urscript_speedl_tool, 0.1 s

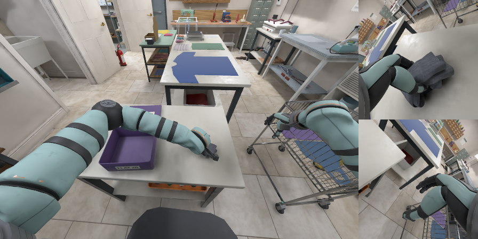R 395 413 327, -1 100 0, 10 0 99, 60, tips 13 3 105, 18 76 105, 3 75 105. L 110 518 305, 0 100 0, -46 0 -89, 18, tips 13 -23 104, 18 -53 105, 4 -55 105. Base. Head 6 41. Camera 544, -1 73 69, 100 1 0

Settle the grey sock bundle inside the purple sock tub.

speedl(in_tool([0.000, 0.000, 0.000, 0.00, 0.00, 0.00]), a=5) # right
rq_move(66) # right
set_thumb([0.000, 0.000, 0.000]) # right
set_index([0.000, 0.000, 0.000]) # right
set_middle([0.000, 0.000, 0.000]) # right
speedl(in_tool([-0.021, 0.009, -0.132, 0.00, 0.00, 0.00]), a=5) # left
rq_move(203) # left
set_thumb([0.000, 0.000, 0.000]) # left
set_index([0.000, 0.000, 0.000]) # left
set_middle([0.000, 0.000, 0.000]) # left
set_base([0.000, 0.000, 0.00])
set_head([0.00, 0.00])
